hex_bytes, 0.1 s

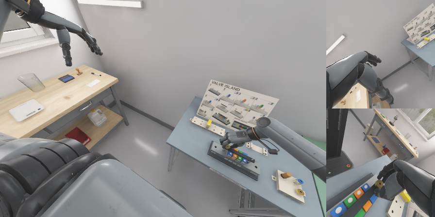R 377 611 267, 0 100 2, -98 0 19, 27, tips 15 25 123, 26 70 125, 6 68 124, -13 40 61. L -295 167 420, 0 100 0, -51 0 -86, 96, tips 17 13 122, 29 -106 123, 6 -107 125, -18 -107 121. Base. Camera 720, 0 73 68, 100 0 0

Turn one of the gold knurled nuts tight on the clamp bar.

8007FF8097FD80B52EAA98008008008008008008008008008007FF813800800800800800800000800800800800800800800800800800800800800800800
